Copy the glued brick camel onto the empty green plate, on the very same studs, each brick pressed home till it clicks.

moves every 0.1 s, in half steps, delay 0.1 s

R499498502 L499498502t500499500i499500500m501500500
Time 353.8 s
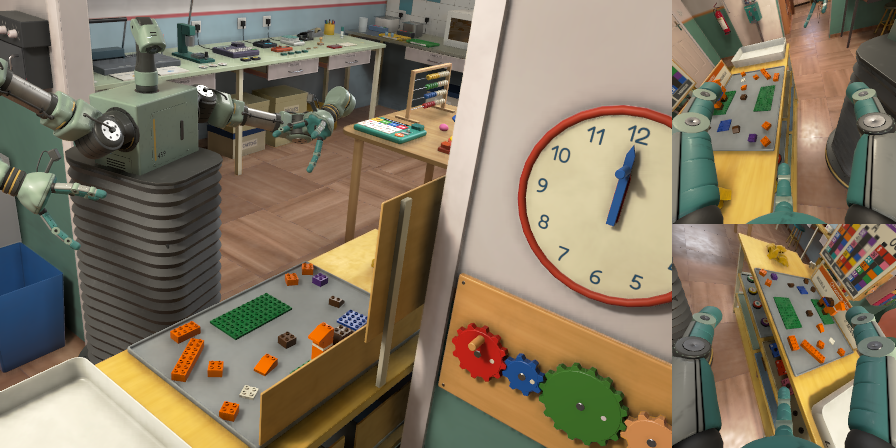C526 R373660575587546520521502402142t500418647i571541647m429541647e296587610 L488650687453538421412474540142t500582647i571459647m429459647e485667783

L503506507505494496500t500491500i492505500m508505500
L511520517514484490500t500488500i490506500m510506500
L517536528525472483500t500489500i490506500m510506500
R498496503 L525548535533462479500t500492500i491505500m509505500
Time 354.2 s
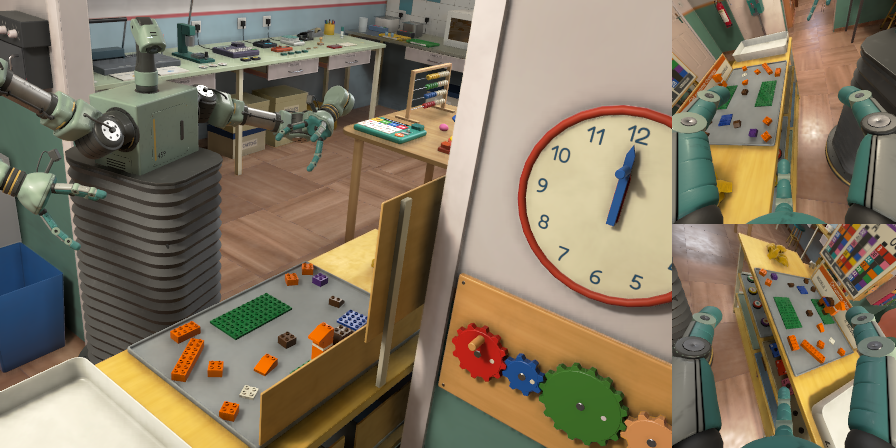C526 R373660575587546520521502402142t500418647i571541647m429541647e296587610 L489652688458543420410475535128t500572647i562464647m438464647e484666784

L528558540541456474500t500494500i490506500m510506500
L532564543545450472500t500495500i490505500m510505500
L535570545549448470500t500495500i490505500m510505500
L537574546551444469500t500493500i496502500m504502500
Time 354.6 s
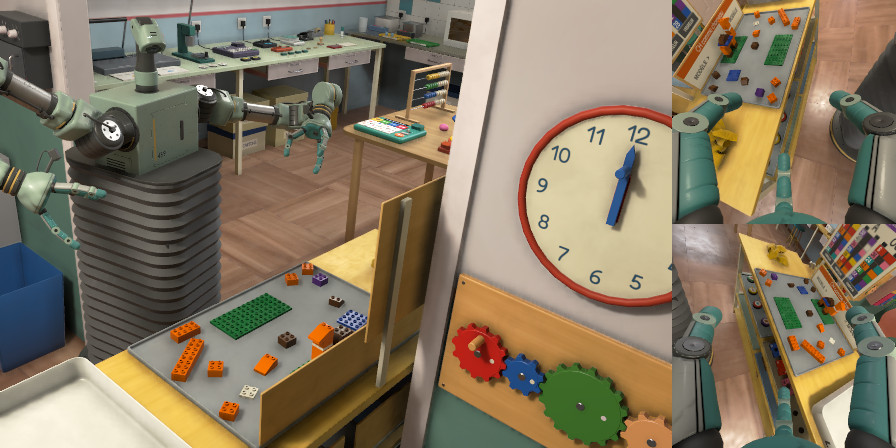C526 R373660576587546520521502402142t500418647i571541647m429541647e296587610 L495663695485565426401484506105t500564647i551471647m449471647e481661793

L537576546551444469500t500492500i496502500m504502500
L535576545551444469500t500492500i497502500m503502500
L536572543549448470500t500501500i496503500m504503500
L534566539546450470500t500490499i482511497m518511497
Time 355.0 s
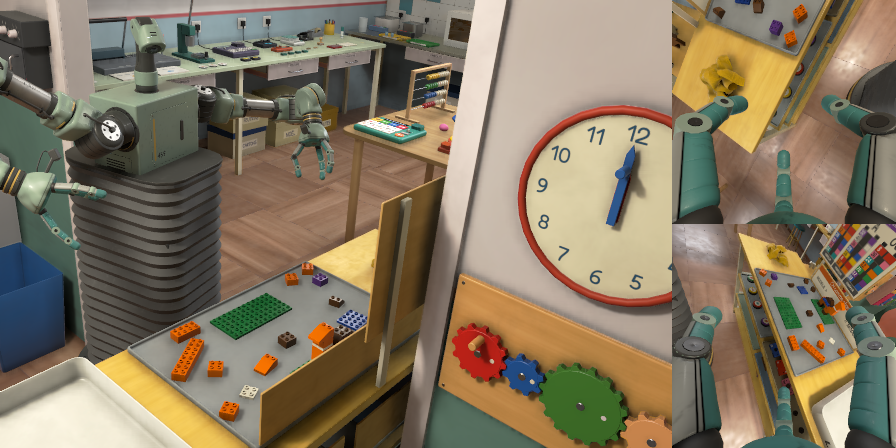C526 R373660575587546520521502402142t500418647i571541647m429541647e296587610 L503678703523585453405508469090t500555647i545474647m455474647e481654796

L532558535541456474500t500497500i499501500m501501500
L526550529535462475500t500497500
L519536522525472483500t500501500
hold
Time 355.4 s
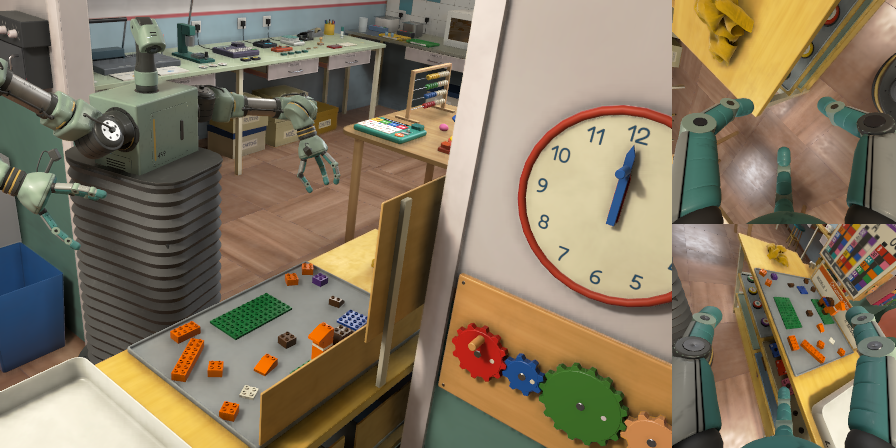C526 R373660575587546520521502402142t500418647i571541647m429541647e296587610 L508687709541588477416527453083t500551647i542476647m458476647e484652791

L503506507
hold
hold
hold
hold
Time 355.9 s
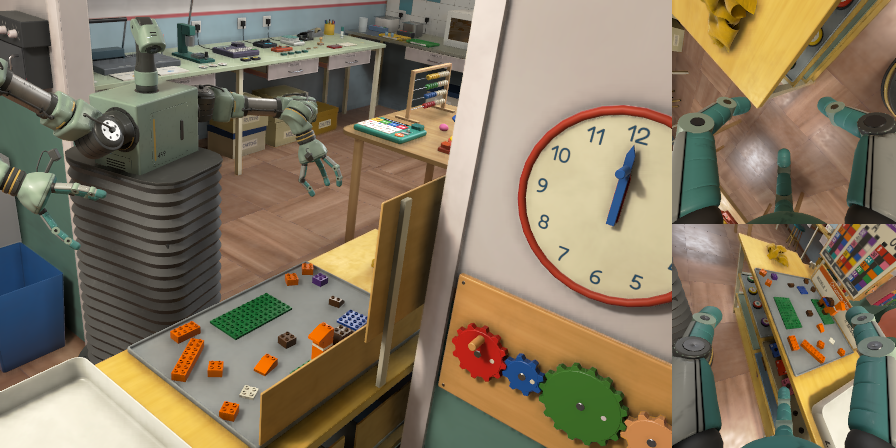C526 R373660575587546520521502402142t500418647i571541647m429541647e296587610 L509689710544588483419531451085t500551647i544475647m456475647e485651789

hold
L499496502
L498496503
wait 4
R499498504498498499500
R499502509497494498500
R502508516495488497500
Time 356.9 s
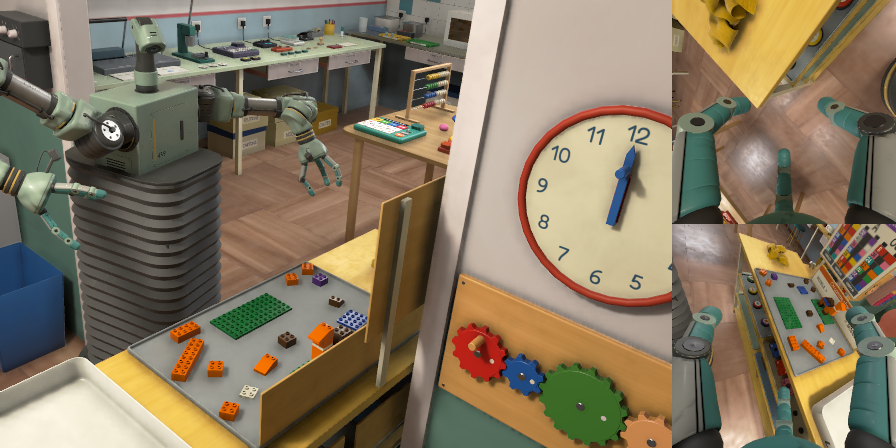C526 R373660576587545521522502403142t500418647i571541647m429541647e296587610 L509689710544588482419531451085t500551647i544475647m456475647e485651789

R502514523493482496500
R503520531489474495500e486534481
R503526538484466492500e479544477
R505532547481460490500e477554473
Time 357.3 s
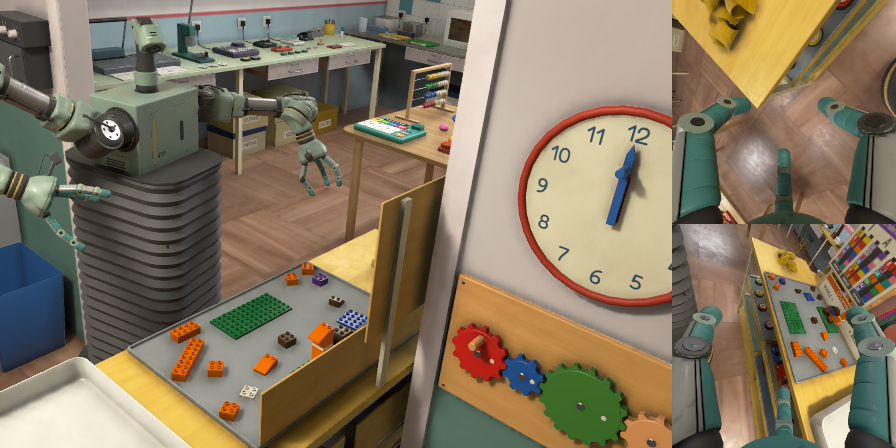C526 R374663579585544528532497405142t500418647i571541647m429541647e295590608 L509689710544588482419531451085t500551647i544475647m456475647e485651789

R506536552478452486500e480560465
R507542558472446484500e485568461
R509546559467440481500e487576458
R510550562464434479500e492582454
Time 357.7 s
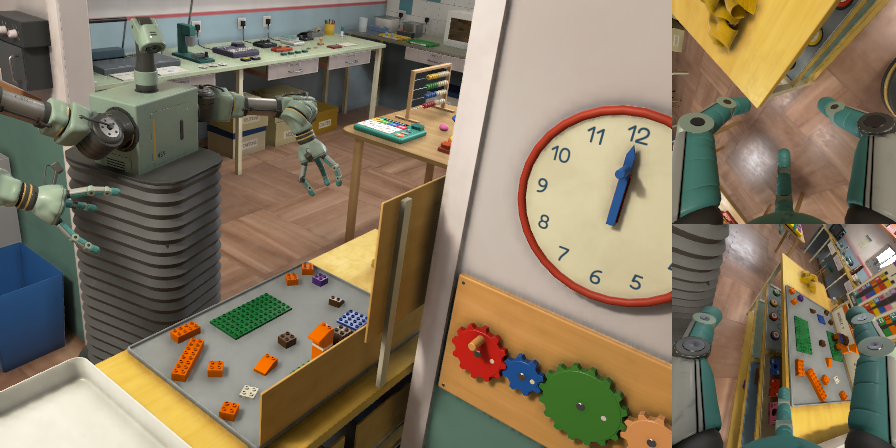C526 R375669588579542545556481419142t500418647i571541647m429541647e291600604 L509689710544588482419531451085t500551647i544475647m456475647e485651789

R511554560460430474500e498588448
R512558558457424471500e506590444
R514562552452420468500e515592441
R517564543445416466500e526592438
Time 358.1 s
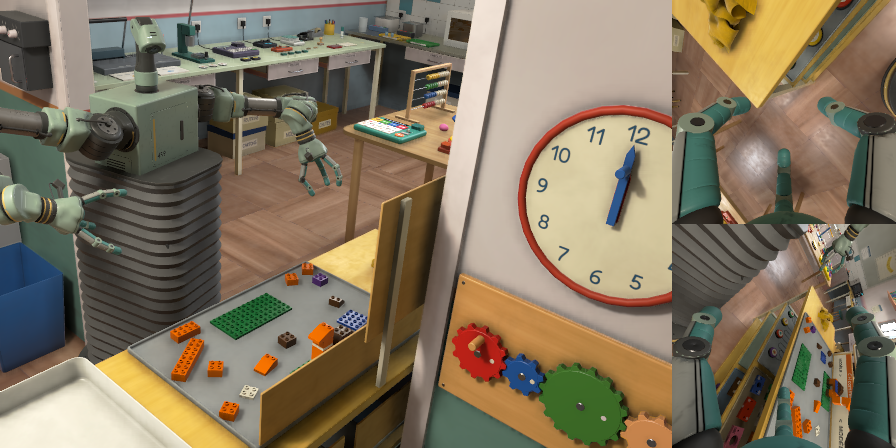C526 R376679599563544564577455455142t500418647i571541647m429541647e289614596 L509689710544588482419531451085t500551647i544475647m456475647e485651789

R523564534440414463500e539590437
R529564522437412461500e549584437
R538562508434410459500e562580435
R549558491431410459500e575570434
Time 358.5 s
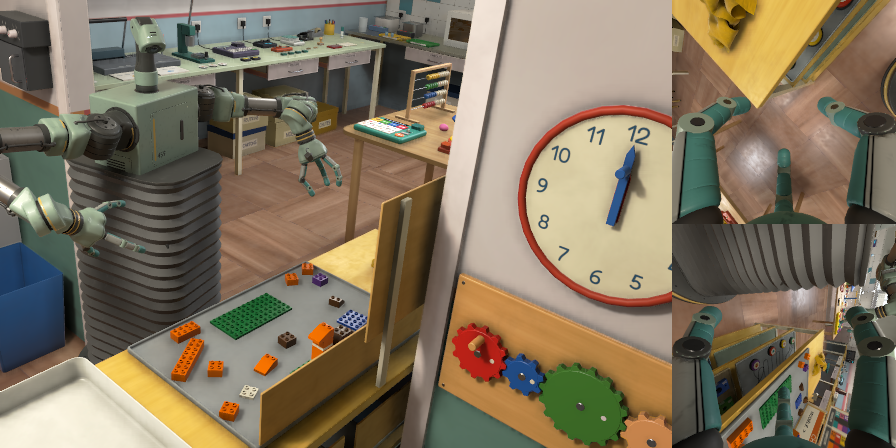C526 R381692604536559572570431521142t500418647i571541647m429541647e297632583 L509689710544588482419531451085t500551647i544475647m456475647e485651789

R560552478427410459500e581562436
R572542464424412459500e590548440
R584528452422414458500e596538446
R597514444420418462500e602526450
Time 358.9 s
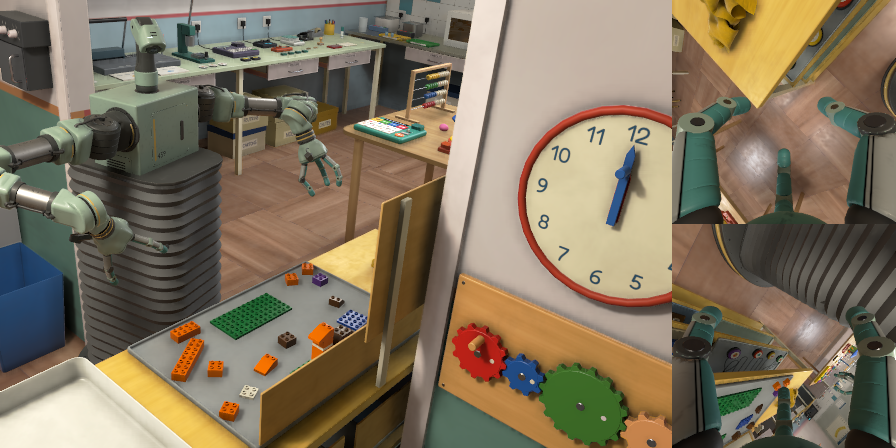C526 R391701598519581556527441576142t500418647i571541647m429541647e311641573 L509689710544588483419531451085t500551647i544475647m456475647e485651789

R608498437419422463500e607518453
R618482437418426465500e611504458 Le502498501
R626468440419430466500e614494465 Le501508496
R631458450422434470500e615484471
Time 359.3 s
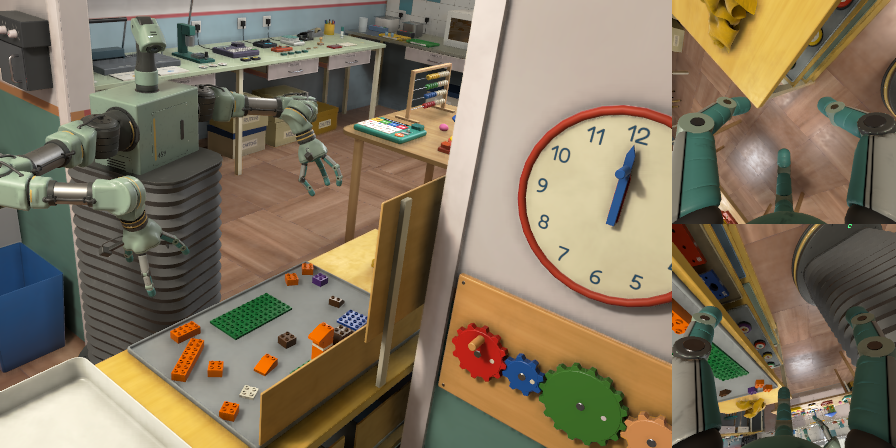C526 R411700587519595523478482596142t500418647i571541647m429541647e329643566 L509689710544588483419531451085t500551647i544475647m456475647e485651789

R632450467424438474500e618476477
R628452488431442478500e624474483
R615460511439446484500e619474490
R598470529450452489500e612474497
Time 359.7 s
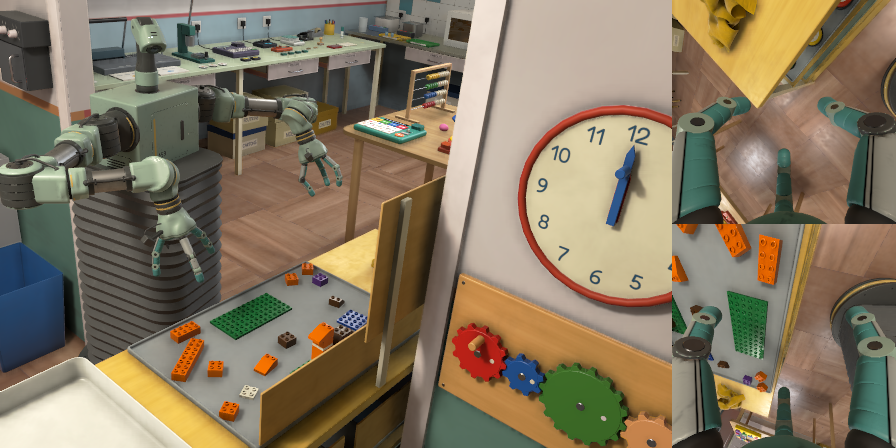C526 R430694582529596495449520584142t500418647i571541647m429541647e344640563 L509689710544588483419531451085t500551647i544475647m456475647e485652789

R581482541459458492500e603476503 L499496502
R567488544467462495500
R555490544473468497500
R543492540477472499500
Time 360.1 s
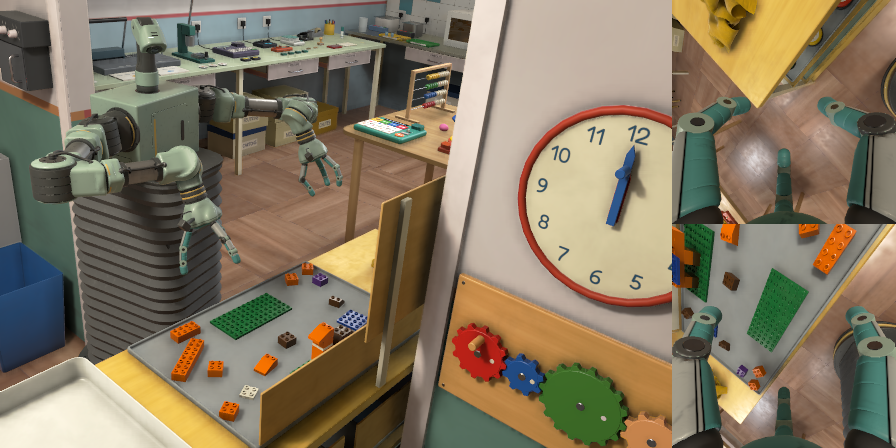C526 R445691587536591480432540562142t500418647i571541647m429541647e361636563 L509689710544588482419531451085t500551647i544475647m456475647e485652789

R535492535481478497500
R526494527485482497500
R517494518489488498500
R509496511
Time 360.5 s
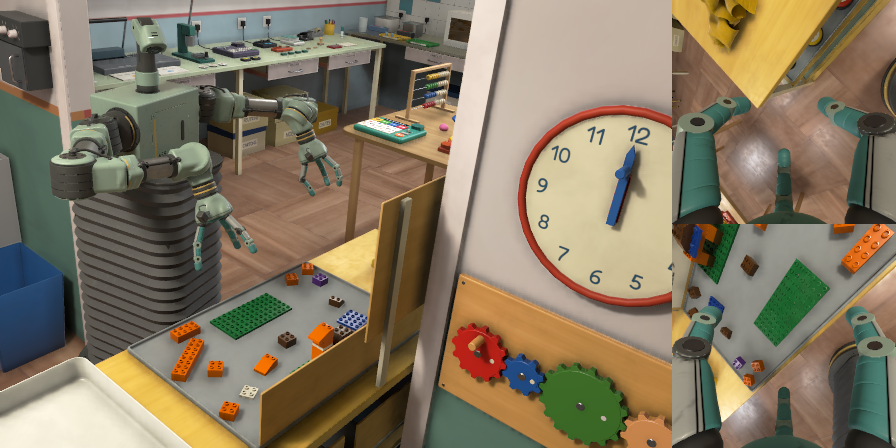C526 R451689593540588475425547547142t500418647i571541647m429541647e372633565 L509689710544588482419531451085t500551647i544475647m456475647e485652789

hold
R499498502500498500500
hold
hold
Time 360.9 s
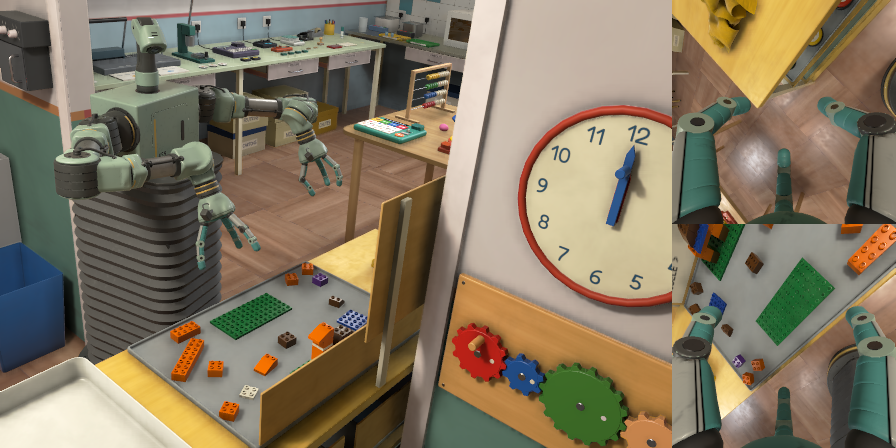C526 R452689593541588475424548545142t500418647i571541647m429541647e372633565 L509689710544588482419531451085t500551647i544475647m456475647e485652789

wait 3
R498496503
R496494502
hold
hold
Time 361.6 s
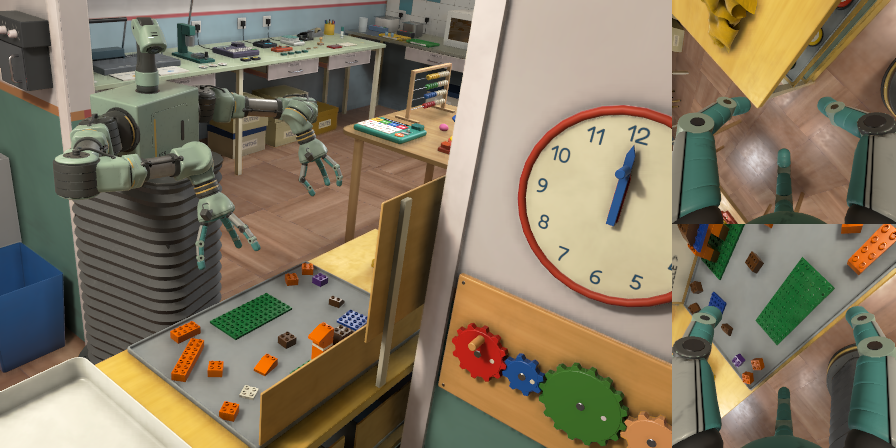C526 R452689593541588475424548545142t500418647i571541647m429541647e372633565 L509689710544588482419531451085t500551647i544475647m456475647e485652789

hold
hold
B505497497
B513490491
B524481483
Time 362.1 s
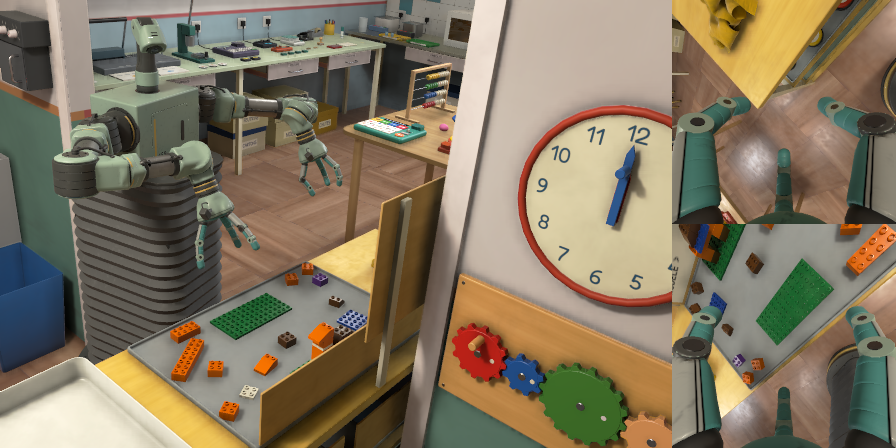C526 R451688593541588474425548545142t500418647i571541647m429541647e372633565 L510688709544588482419531451085t500551647i544475647m456475647e485652788

B534473476
L501498488503500499500 B543467470
L500498493 B549462466
B553459463
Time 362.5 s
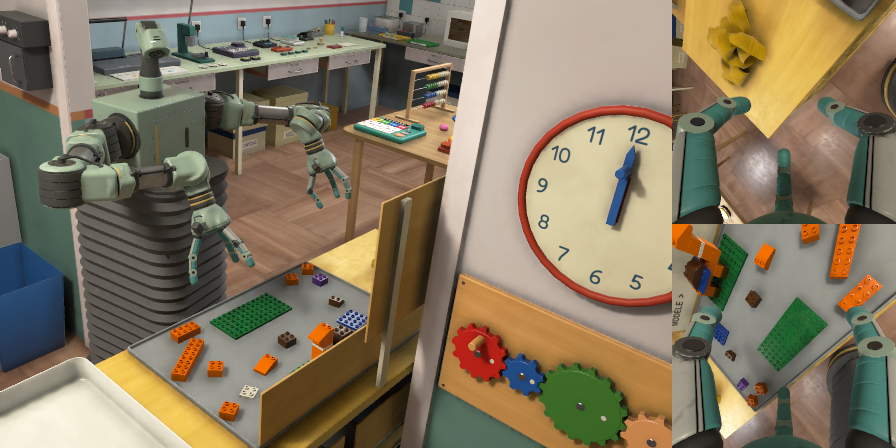C526 R451689566538588472429547551142t500418647i571541647m429541647e369633545 L519689677543588479415531458085t500551647i544475647m456475647e501652758

B554457462
B553458463
B549461465
B544466469
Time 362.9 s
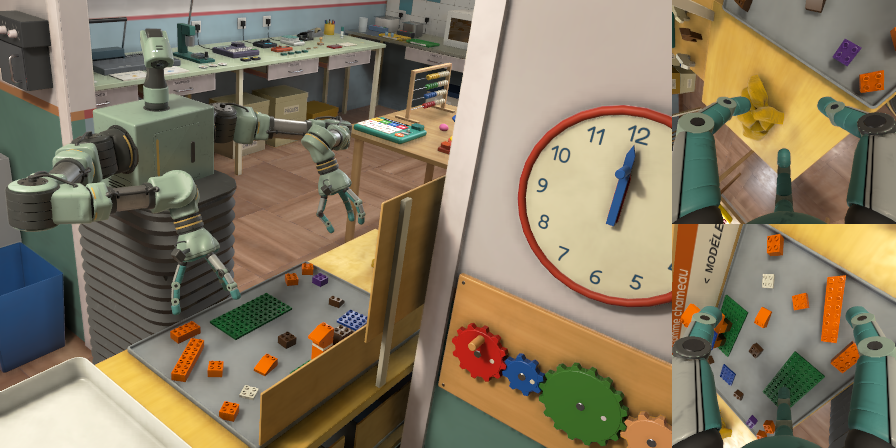C526 R448689538535588468433548557142t500418647i571541647m429541647e365633527 L526689642541588475411531466085t500551647i544475647m456475647e514652729

B537472474
B528479481
B517487488
hold
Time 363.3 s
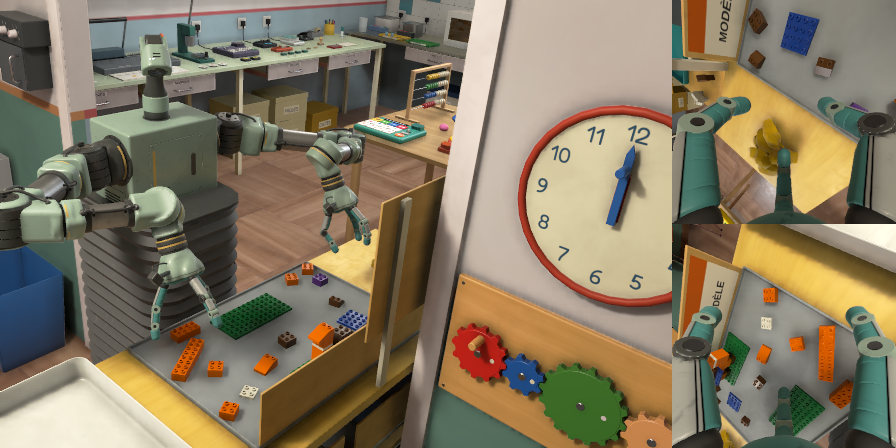C526 R443690516533588466438547562142t500418647i571541647m429541647e360633510 L528689616539588473409532472085t500551647i544475647m456475647e523652701

hold
hold
hold
hold
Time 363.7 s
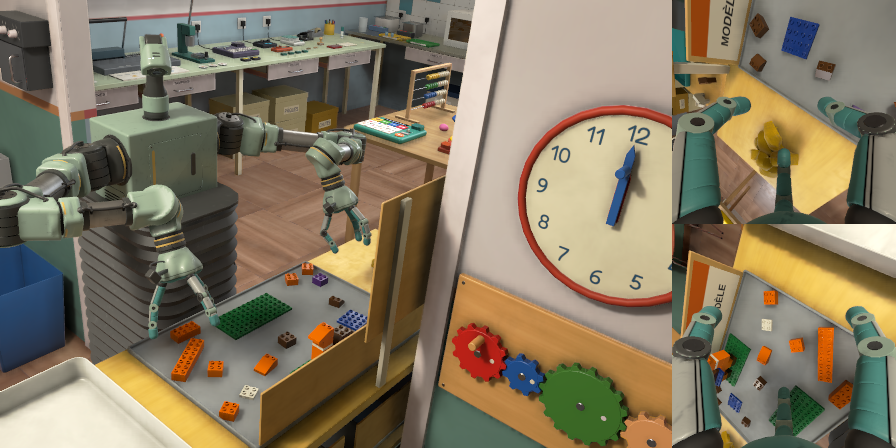C526 R443688517533588465438548562142t500418647i571541647m429541647e359633508 L528688616539588472409532472085t500551647i544475647m456475647e524652698

hold
hold
hold
hold
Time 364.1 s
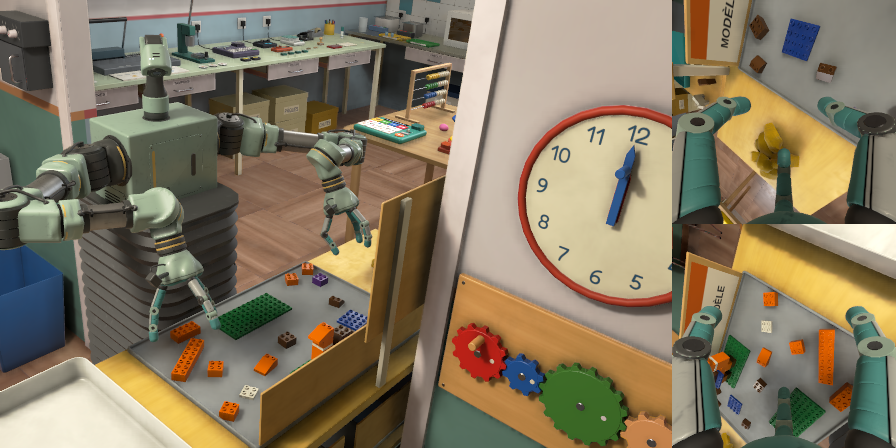C526 R443689516533588466438547562142t500418647i571541647m429541647e359633508 L528689615539588473409531472085t500551647i544475647m456475647e524652697

hold
hold
hold
L503500492501502498500t500498500i499501500m501501500
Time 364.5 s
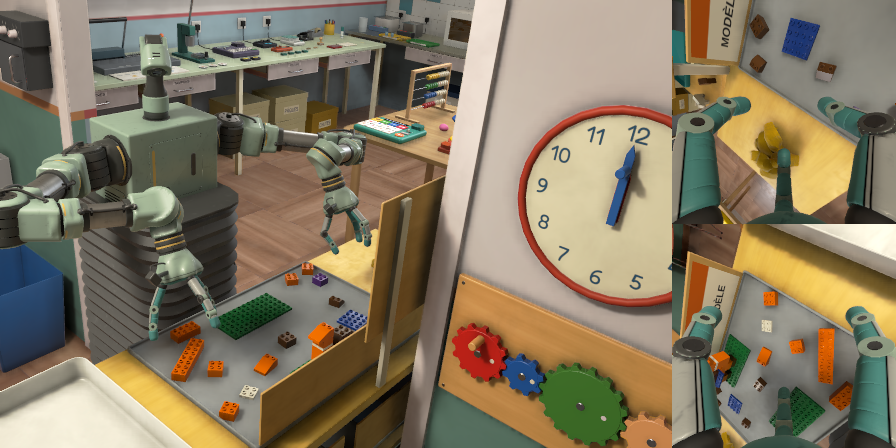C526 R443689516533588466438548562142t500418647i571541647m429541647e359633508 L528689615539588472409532472085t500551647i544475647m456475647e524652697

L507502483t500495500i496502500m504502500
L511502476502504497500t500495500
L513502473503504495500t500495500i496502500m504502500e505492470
L518506466504508493500t500495500i496503500m504503500e505490467
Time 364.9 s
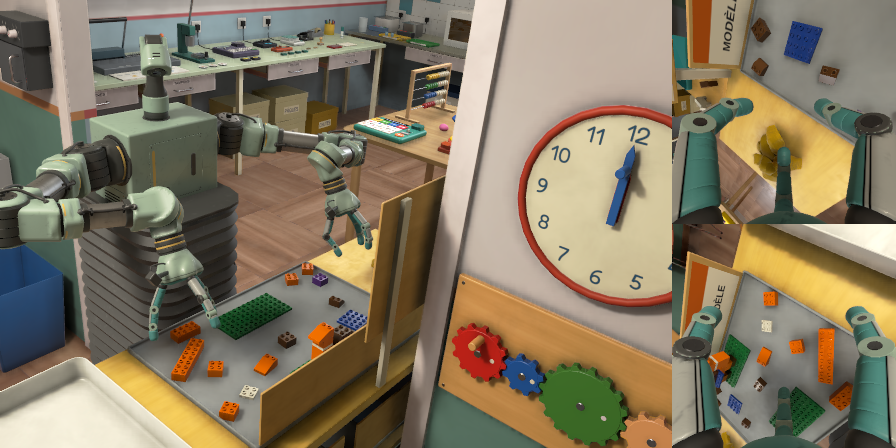C526 R443689516533588466438548562142t500418647i571541647m429541647e359633508 L530689612539588473409533474078t500546647i541476647m459476647e524652695

L520508458506510492500t500495500i496503500m504503500e505490460
L523512451507514490500t500495500i495503500m505503500e505488453
L526514446508514488500t500495500i495502500m505502500e505482448
L529516442509516487500t500495500i495503500m505503500e505478446
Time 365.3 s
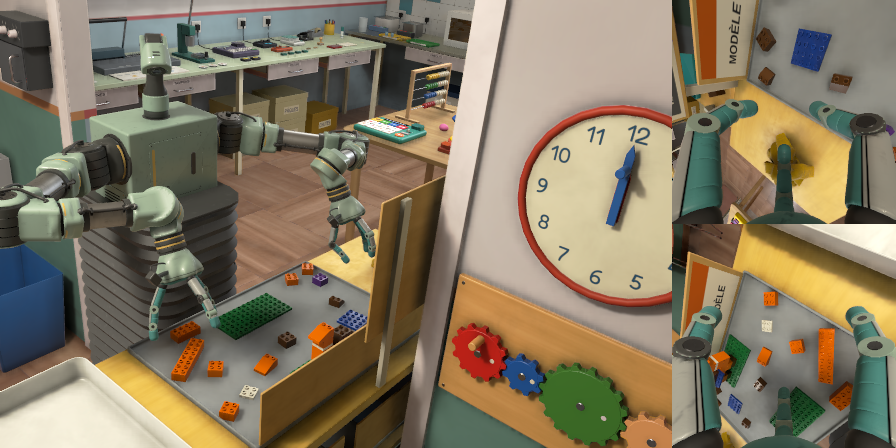C526 R443689516533588466438548562142t500418647i571541647m429541647e359633508 L533691605542587473409538481066t500540647i536480647m464480647e525650689

L530516441510516485500t500495500i495503500m505503500e503478442
L528516439511518483500t500495500i495503500m505503500e502478439
L529518438512520482500t500495500i495503500m505503500e500474435
L529520438512520482500t500495500i495503500m505503500e496478433
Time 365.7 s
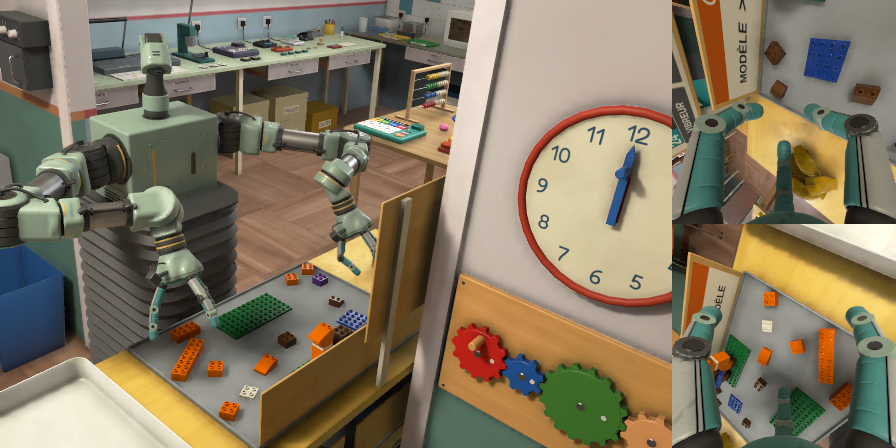C526 R443689516533588466438548562142t500418647i571541647m429541647e359632508 L539694595547585474412546492053t500534647i530483647m470483647e526646680

L531518439514520483500t500495500i495503500m505503500e495478432
L531520439513518484500t500495500i495503500m505503500e494488433
Re503498499 L529526442513518484500t500495500i495503500m505503500e489490430
L527528444513518484500t500495500i495503500m505503500e487494432
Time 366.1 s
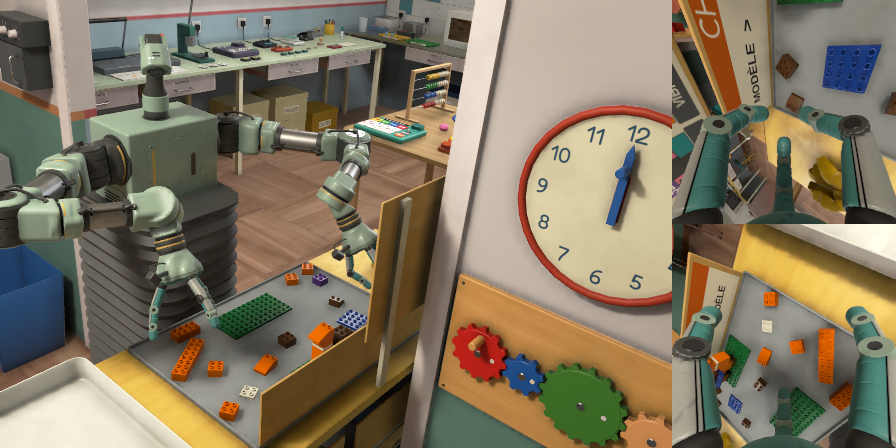C526 R443689516533588466438548562142t500418647i571541647m429541647e359633508 L544698584552582476416555506040t500527647i524486647m476486647e525642669

L525530447513518484500t500495500i495503500m505503500e487500436
L524532453512516486500t500495500i495503500m505503500e488512442
L520540458510514488500t500495500i495503500m505503500e486516445
L519542464509512489500t500495500i495503500m505503500e486512445
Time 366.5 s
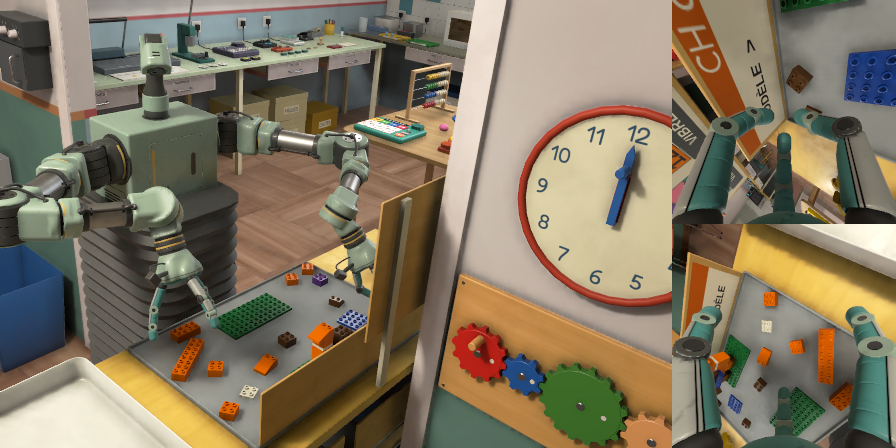C526 R443689516533588466438548562142t500418647i571541647m429541647e359632508 L549704575556579476423561518026t500521647i518490647m482490647e523641659

L515538469509510489500t500495500i495503500m505503500e484510448
L512530479506508492500t500495500i495503500m506503500
L505528489503506495500t500495500i494503500m506503500
L502526497502504497500t500495500i495503499m505503499
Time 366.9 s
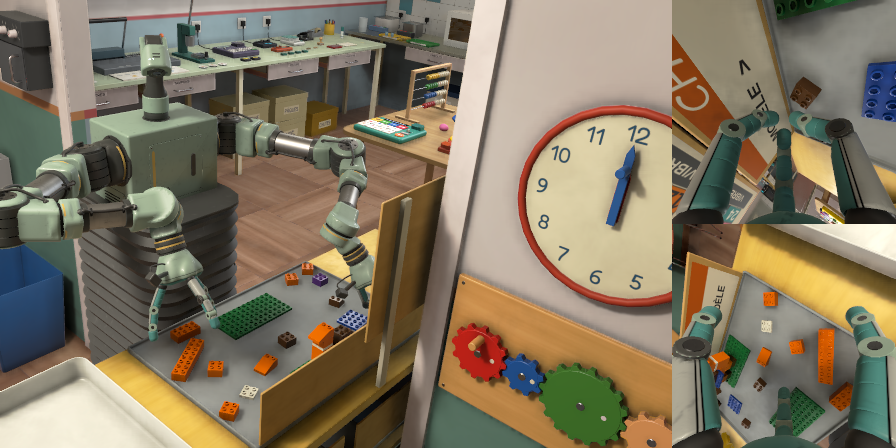C526 R443689516533588466438548562142t500418647i571541647m429541647e359633508 L552711569559577477427564526011t500514647i512493647m489493647e521644650

L501522498502504497500t500497499i495503498m505503498e494508484
L500514500t500489495i486508492m514508492e494504487
Re501504498 Lt500496499i495503498m505503498
Lt500492496i490506493m510506493
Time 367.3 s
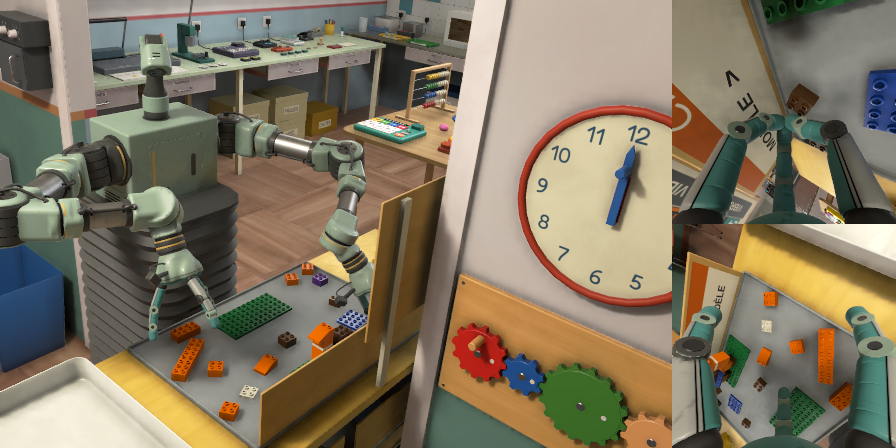C526 R443689516533588466438548562142t500418647i571541647m429541647e359632508 L552714569560576477429564528000t500508645i506497645m494497645e520644649

Lt500502501i502499501m498499501
Lt500501501i502498501m498498501
hold
hold
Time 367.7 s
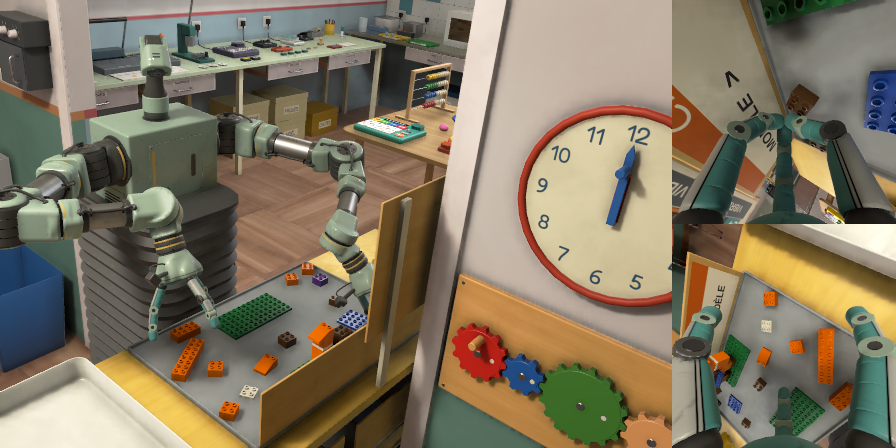C526 R443689516533588466438548562142t500418647i571541647m429541647e359633508 L552714569560576477429565528003t500510647i508495646m492495646e520645649

L504504498
L509510494
L509518494
L505520496
L500518500
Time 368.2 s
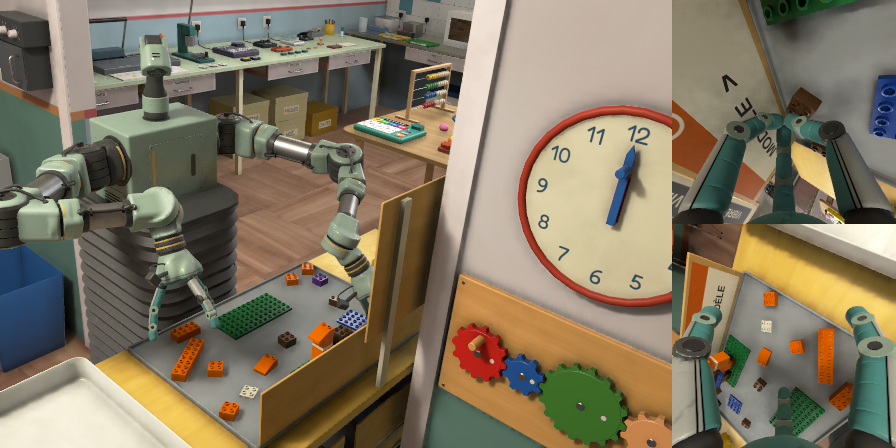C526 R443689516533588466438548562142t500418647i571541647m429541647e359633508 L553717568560577477429564528003t500509647i508495646m492495646e519647648

L499512502
hold
L498502506
L492500516500498500500t500503501
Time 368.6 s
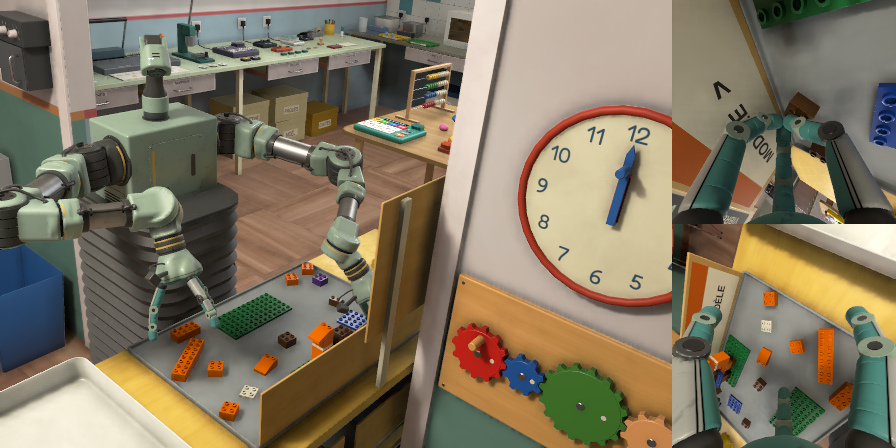C526 R443689516533588466438548562142t500418647i571541647m429541647e359633508 L553718568560576477429565528002t500507646i508495646m492495646e519648648

L484500528
L474500540
L470498545
L472498542t500503501
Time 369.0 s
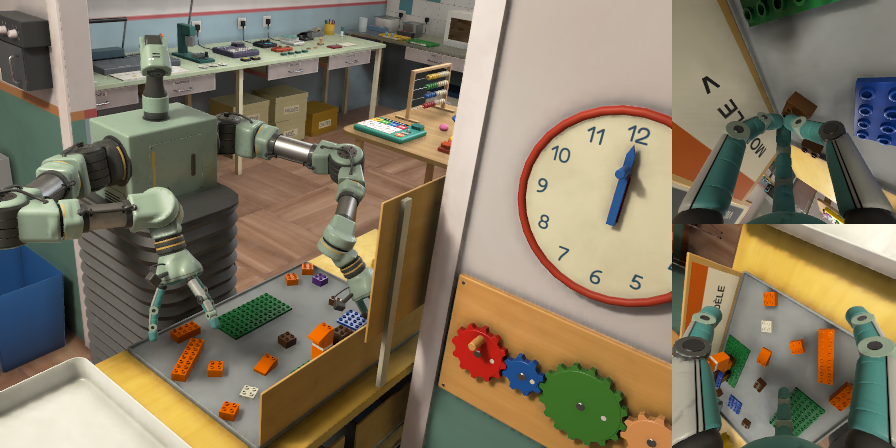C526 R443689516533588466438548562142t500418647i571541647m429541647e359633508 L550719573561576477429565527002t500508646i508495646m492495646e521647651

L480498534t500503502
L488496521
L495490511t500503502
L498474503
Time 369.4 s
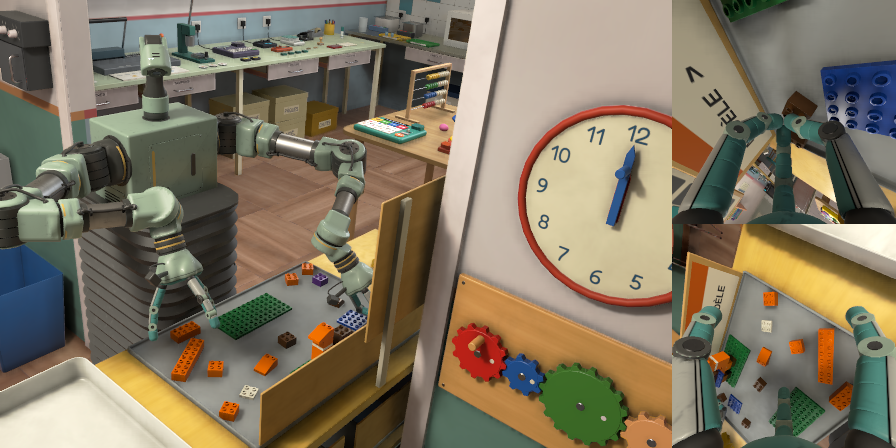C526 R443689516533588466438548562142t500418647i571541647m429541647e359633508 L547718577560576477429565527003t500510647i508495646m492495646e522645654

L499458502
L499460502t500499499
hold
hold
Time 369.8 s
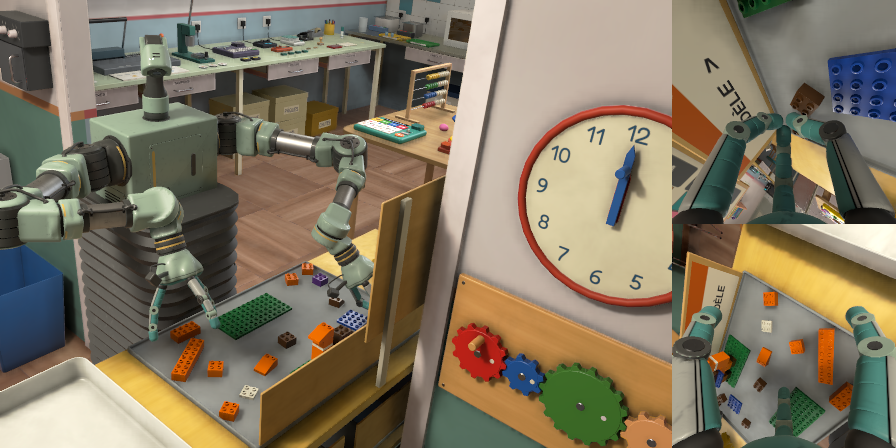C526 R443689516533588466438548562142t500418647i571541647m429541647e359633508 L547713577560576477429565527004t500511647i508495646m492495646e522642655

hold
hold
L497494501498494511500t500509500i508496500m492496500
L493492500496486524500t500517500i515492500m485492500
L491494499494472542500t500520500i518490500m482490500
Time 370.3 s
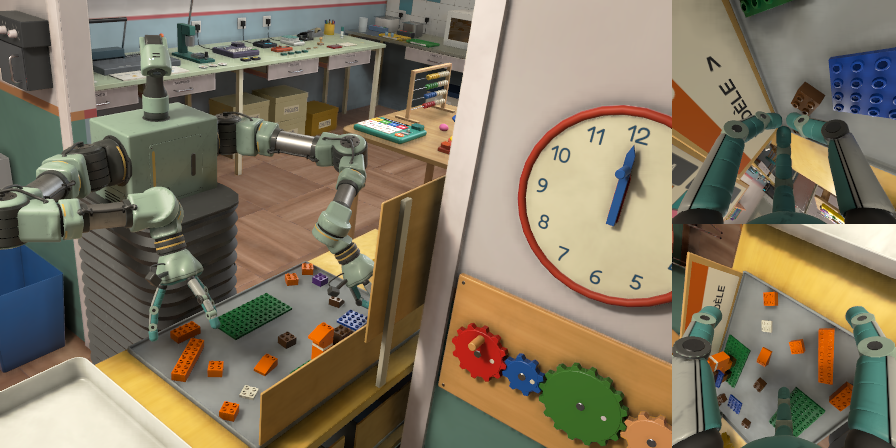C526 R443689516533588466438548562142t500418647i571541647m429541647e359633508 L547713577559578478427563526012t500515647i512493646m489493646e522642655

L489502498495460554500
L492508497498450565500
L495512497501442570500
L498514499505442568500
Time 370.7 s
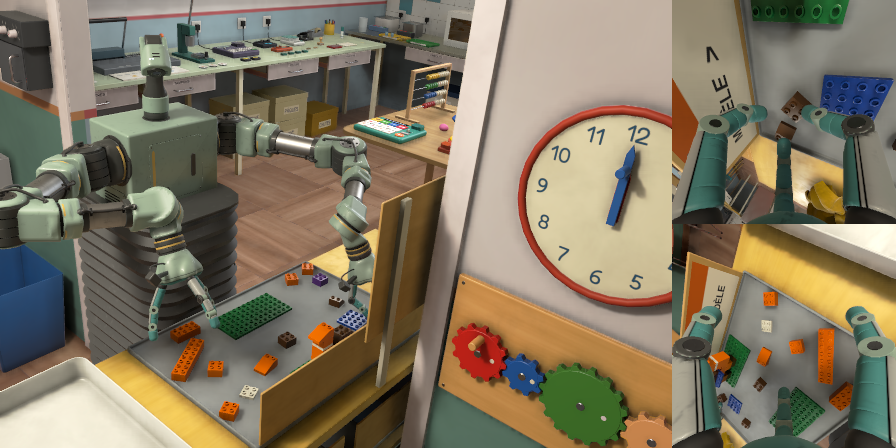C526 R443689516533588466438548562142t500418647i571541647m429541647e359633508 L545714576536592487407537505046t500532647i527485646m473485646e522643654

L498514499508446560500
L498514499510458547500
L500510500508468532500
L499506502505482518500
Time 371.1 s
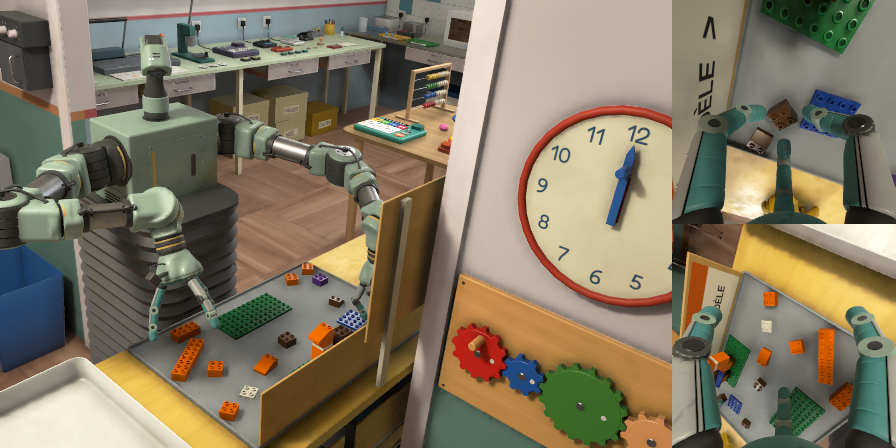C526 R443689516533588466438548562142t500418647i571541647m429541647e359633508 L545717576505600498403505477047t500532647i527484646m473484646e518646644

hold
hold
hold
hold
hold
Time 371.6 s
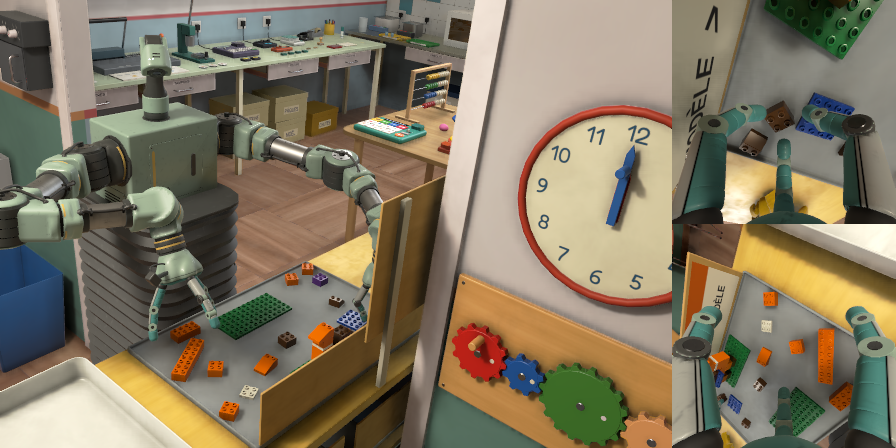C526 R443689516533588466438548562142t500418647i571541647m429541647e359633508 L544718576500600500404500472047t500532647i527484646m473484646e516647640

L499510504
L499522504
L498528506
L498524503
L498514503
